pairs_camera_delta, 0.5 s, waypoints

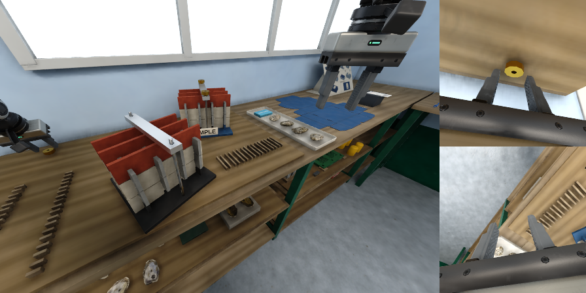R 252 -94 316, 0 81 58, -99 -9 12, 50. L -650 0 545, -26 46 85, -86 30 -42, 42. Base. Head 10 36. Camera 1212, 0 -81 -58

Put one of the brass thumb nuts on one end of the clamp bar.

R: position x=+0 y=+0 z=+0 | L: position x=+1 y=+12 z=+9 rotation rx=+0.1 ry=+0.0 rz=+0.0 | base forward=+0 left=+0 turn_left=+0.0 | head pan=-0.1 tilt=+0.0
